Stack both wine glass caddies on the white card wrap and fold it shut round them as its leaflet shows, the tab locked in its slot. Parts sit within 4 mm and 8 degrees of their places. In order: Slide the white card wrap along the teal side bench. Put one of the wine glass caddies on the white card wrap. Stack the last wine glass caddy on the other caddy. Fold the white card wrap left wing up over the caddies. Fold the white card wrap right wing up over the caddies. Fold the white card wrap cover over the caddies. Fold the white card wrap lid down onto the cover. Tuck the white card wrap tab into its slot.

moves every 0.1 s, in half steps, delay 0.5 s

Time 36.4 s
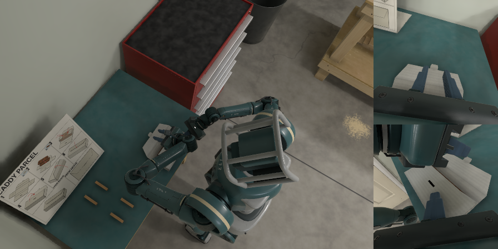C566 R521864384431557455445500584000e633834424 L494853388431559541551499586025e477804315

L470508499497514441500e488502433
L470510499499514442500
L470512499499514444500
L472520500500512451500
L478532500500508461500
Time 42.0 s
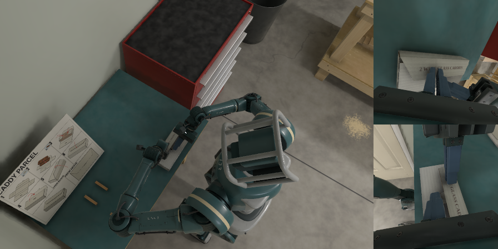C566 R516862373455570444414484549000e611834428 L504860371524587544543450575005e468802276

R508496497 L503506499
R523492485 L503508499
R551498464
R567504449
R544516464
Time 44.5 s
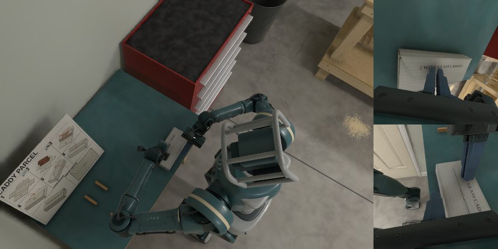C566 R527861371455570444414484549000e622830430 L505860371525587544543450575005e468802276

R503468510500502500540 L498466495499498502540
R505442519501504498540 L495438490502496505540
R499446530500512494540 L500440489506492513540e494464489
R491464539501522487540 L507460492506488522540e495474502
R486476546500526485540 L510470495507484526536
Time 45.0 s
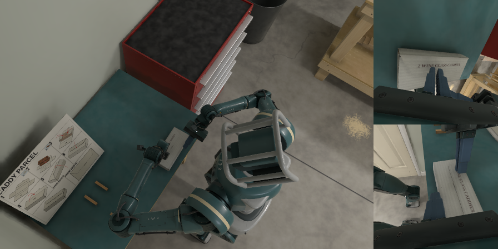C566 R528858374455570444414484549000e622829431 L505859371525587543543450575005e468801275

R484480547499526487533 L510472497509484527500
R484482545501526487500 L510472497509484527500
R484480547501528486500 L510474497508486524500
R484480547501528486500 L505484498505490515500
R488482542501526487500
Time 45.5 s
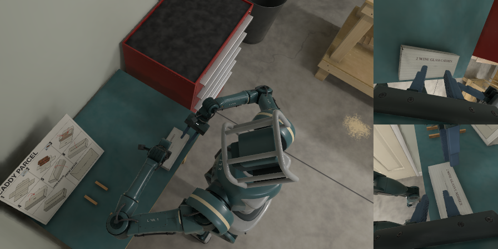C566 R527846382453573450420489559042e621823436 L505847368510587548544453577047e467795275

R492488525501516492500
R496496509
L502500501
hold
hold
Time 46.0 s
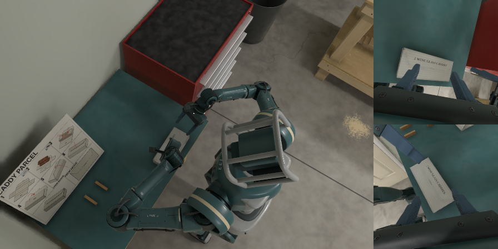C566 R523841395452580463437499578070e617819438 L507840368487583554543456579070e466795280

hold
hold
R501500498
hold
hold
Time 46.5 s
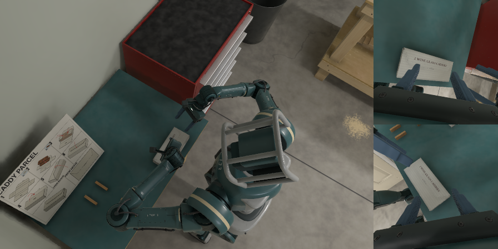C566 R522840397452581466441500581070e616819438 L508840368487583554543456579070e466795280

hold
hold
hold
hold
hold
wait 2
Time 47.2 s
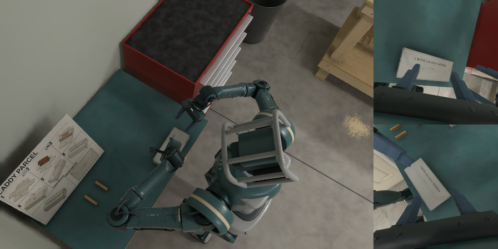C566 R522840397452581466441500581070e616819438 L508840368487583554543456579070e466795280

hold
hold
hold
hold
hold
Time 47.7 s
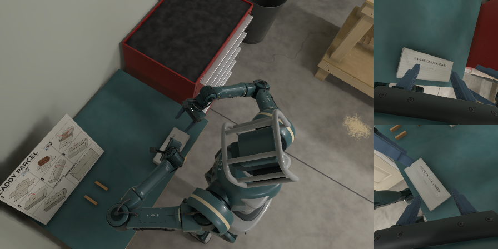C566 R522840397452581466441500581070e616819438 L508840368487583554543456579070e466795280

done
